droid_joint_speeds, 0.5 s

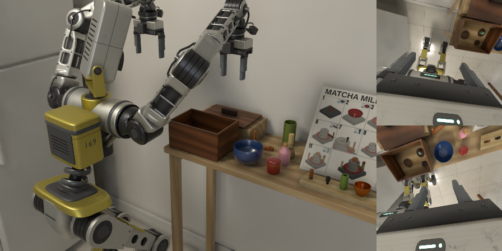R joints 5 139 19 84 140 -112 10, 309 -380 339, 0 0 -100, 1 -100 0, 62. L joints 156 6 -106 70 -26 107 -115, 301 -9 357, 0 0 -100, 0 -100 0, 110. Torso joints 243. Base. Camera -777 -1082 733, 70 58 -41, 63 -77 -1

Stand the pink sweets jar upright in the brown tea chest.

[-0.30, -0.26, -0.14, -0.09, -0.34, 0.31, -0.30, 0.44, -0.11, 0.32, -0.17, 0.00, -0.24, 0.11, -0.37, 0.00, -0.001, 0.000, 0.000, 0.000]
